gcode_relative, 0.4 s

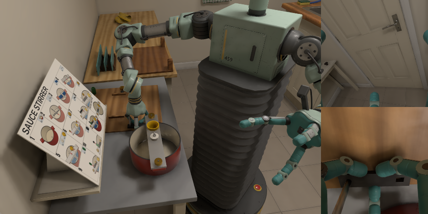R 390 -322 8, 0 0 -100, -22 98 0, 23, tips 0 -20 130, 14 3 129, -22 13 131. L 517 286 395, 94 -34 -7, -33 -94 7, 142, tips 0 82 147, 71 -41 147, -71 -41 147. Base. Camera 926 350 788, -57 -54 -62, -67 74 -3

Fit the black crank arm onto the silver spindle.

T1 G91 G1 X0.7 Y-0.6 Z18.7 A0.0 B0.0 C0.0 S8.3
T2 G91 G1 X0.3 Y-0.1 Z-0.1
